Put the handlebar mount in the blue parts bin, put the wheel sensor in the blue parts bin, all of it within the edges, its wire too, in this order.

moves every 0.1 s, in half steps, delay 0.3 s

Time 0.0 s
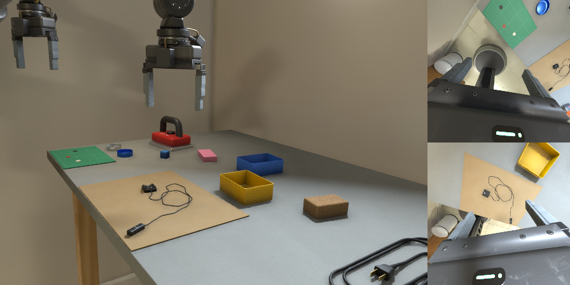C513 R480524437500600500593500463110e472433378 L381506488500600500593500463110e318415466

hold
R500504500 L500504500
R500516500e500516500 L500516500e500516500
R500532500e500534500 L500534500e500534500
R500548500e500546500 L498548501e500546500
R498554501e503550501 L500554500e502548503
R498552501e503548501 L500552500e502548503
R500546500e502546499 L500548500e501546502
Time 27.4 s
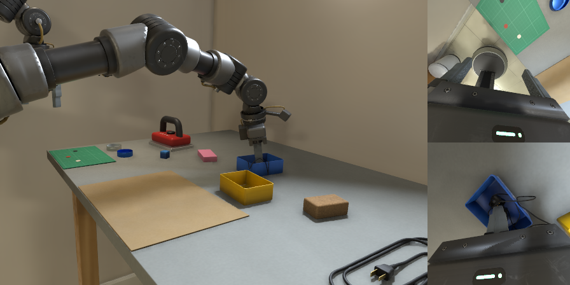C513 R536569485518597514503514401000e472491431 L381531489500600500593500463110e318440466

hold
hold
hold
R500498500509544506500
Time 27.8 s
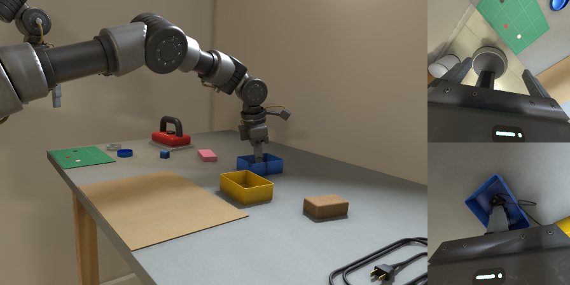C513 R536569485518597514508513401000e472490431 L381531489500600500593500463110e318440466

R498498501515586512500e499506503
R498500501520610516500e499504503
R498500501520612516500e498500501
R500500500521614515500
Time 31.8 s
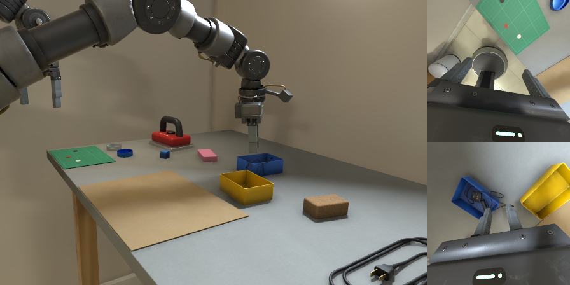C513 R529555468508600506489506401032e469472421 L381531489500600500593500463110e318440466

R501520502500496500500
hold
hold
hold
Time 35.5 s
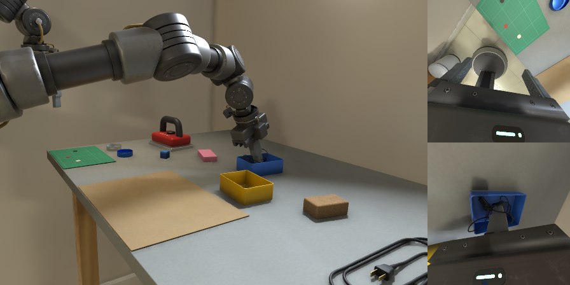C513 R535567485531592524569461561000e480493418 L381531489500600500593500463110e318440466

R500502500537610529500e498498501
R500502500539610528500e501500502
R500502500537610529500e499500498
R501502502537608529500e498498504
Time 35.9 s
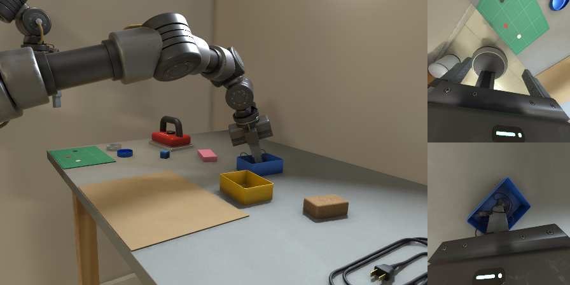C513 R536568485531592524595472484000e480493418 L381531489500600500593500463110e318440466

R501502502535600525500
R500502500530588521500e500500500
R500502500518554514500
hold
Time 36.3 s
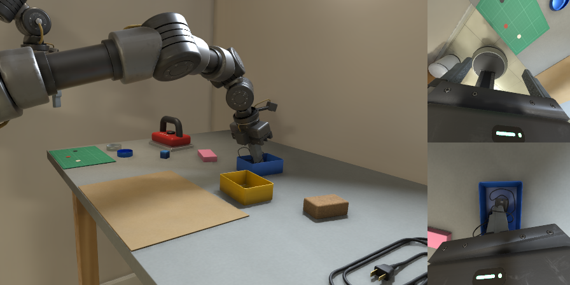C513 R536569485531592524557502418000e480492419 L381531489500600500593500463110e318440466

hold
R499498498500500500500
hold
hold
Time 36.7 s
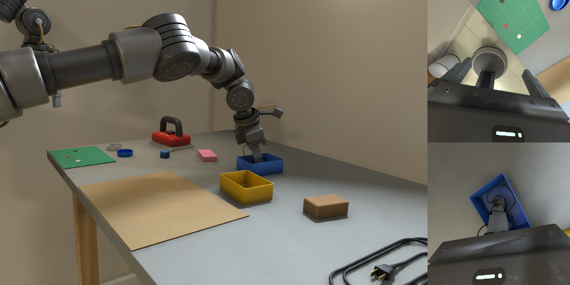C513 R536569486531592524518519403000e480493419 L381531489500600500593500463110e318440466

R498500501
hold
hold
R498500501
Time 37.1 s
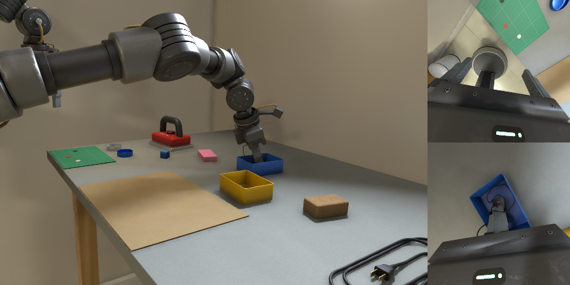C513 R536569485531592524518519403000e480493419 L381531489500600500593500463110e318440466

hold
hold
hold
hold
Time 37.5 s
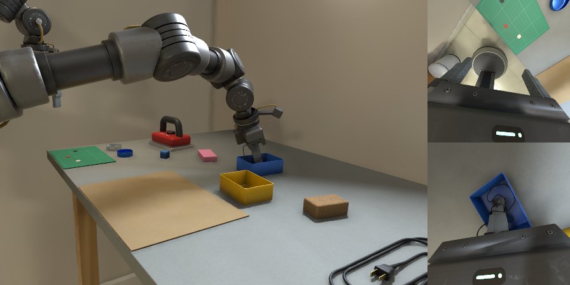C513 R536569486531592524518519403000e480493419 L381531489500600500593500463110e318440466

hold
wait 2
R500498500497494499500
R503498498485460491500
R508498497472422482500
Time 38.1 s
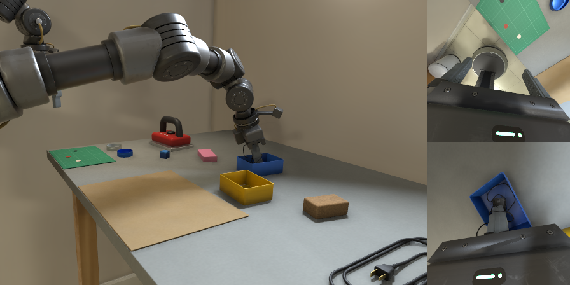C513 R536569486531592524518519403000e480493419 L381531489500600500593500463110e318440466

R511500495465398477500
R513498494463392479500
R513498494463390479500
R513498494463392479500
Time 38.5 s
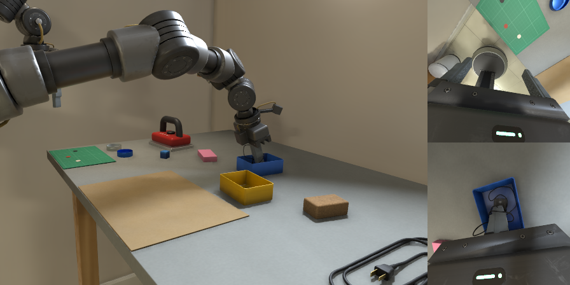C513 R537569485530593523552504414000e479491420 L381531489500600500593500463110e318440465

R511500495466396479500
R510500496470408483524
R505500497482442490500
hold
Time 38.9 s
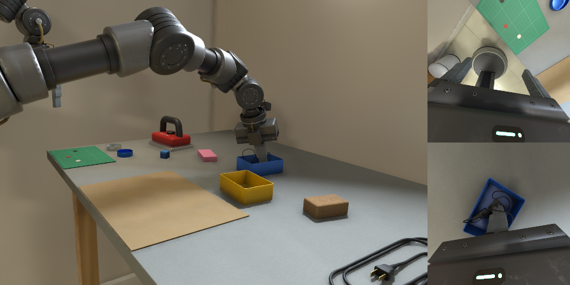C513 R540569484527594520595478476000e476489424 L381531489500600500593500463110e318440465

R500498500499496498500
hold
hold
R500500500500502500490
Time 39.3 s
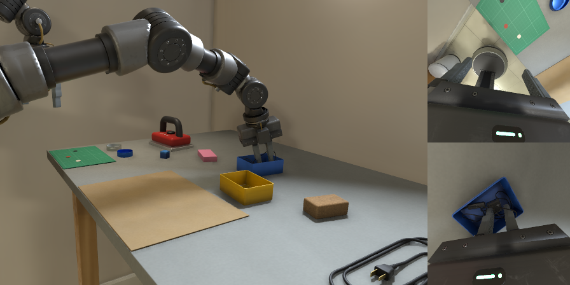C513 R540569484526595520595471512023e474489426 L381531489500600500593500463110e318440465

R500500500500502500490
R500500500500500500490
hold
hold
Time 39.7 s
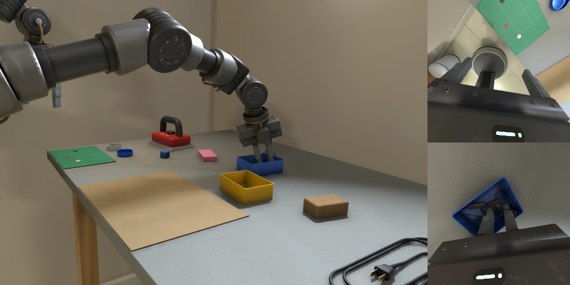C513 R541569484526595519595471512015e474489427 L381531489500600500593500463110e318440465

hold
R499496498
R495482496
R490462492
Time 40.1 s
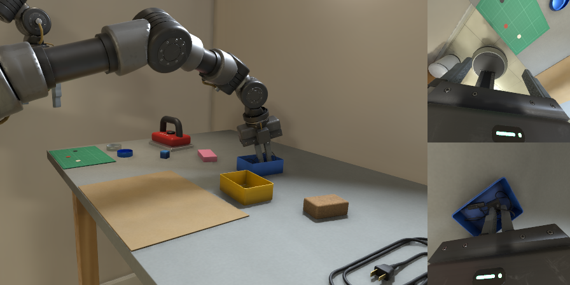C513 R541569484526595519595471512012e474489427 L381531489500600500593500463110e318440466

R483438487
R474422481498500501500
R463418476494500509500
R455418469488500515526
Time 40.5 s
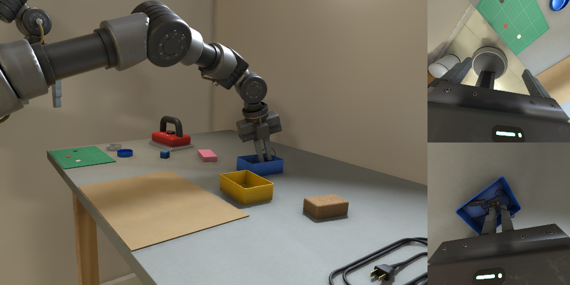C513 R539564483526594519595471512012e474486425 L381531489500600500593500463110e318440466

R449426464486500518500
R449436464486500518539e479466501
R457452470487500517500e488490510
R469466477491500513500e496506517
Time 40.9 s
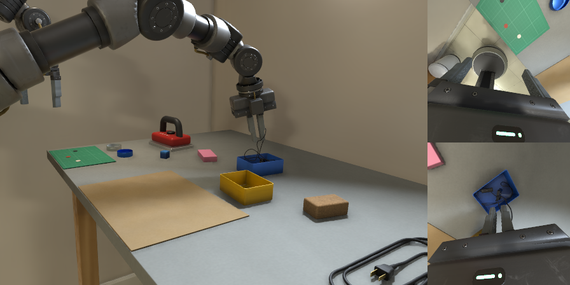C513 R533550478522596516596476513012e471474421 L381531488500600500593500463110e318440466

R483484487495500508500e500510514
Re499508510
R497502499
hold
